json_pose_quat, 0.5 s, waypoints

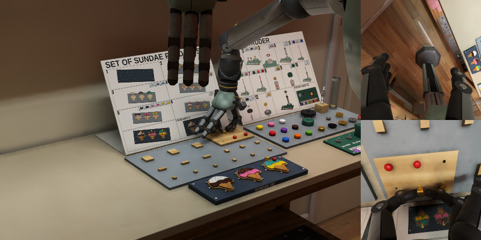R 341 -731 21, 4 4 -100, 78 62 5, 14, tips 0 -17 129, 23 103 129, 0 15 131, -23 99 132. L 449 185 507, 0 0 -100, 0 -100 0, 126, tips 0 76 145, 23 -74 147, 0 -74 147, -23 -74 147. Base. Camera 434 1120 765, 3 -93 -36, -100 -4 4
{"right": {"position": [0.341, -0.731, 0.021], "rotation": [0.007, 0.436, 0.899, 0.027], "gripper": 0.014, "thumb": [0.000, -0.017, 0.129], "index": [0.023, 0.103, 0.129], "middle": [0.000, 0.015, 0.131], "ring": [-0.023, 0.099, 0.132]}, "left": {"position": [0.449, 0.185, 0.507], "rotation": [0.001, -1.000, -0.001, 0.001], "gripper": 0.126, "thumb": [0.000, 0.076, 0.145], "index": [0.023, -0.074, 0.147], "middle": [0.000, -0.074, 0.147], "ring": [-0.023, -0.074, 0.147]}, "base": [0.000, 0.000, 0.000]}

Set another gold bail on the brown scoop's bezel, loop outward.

{"right": {"gripper": 0.005, "thumb": [0.000, -0.014, 0.128], "index": [0.023, 0.100, 0.131], "middle": [0.000, 0.009, 0.129], "ring": [-0.023, 0.101, 0.130]}, "left": {"rotation": [0.000, -1.000, -0.001, 0.001]}}
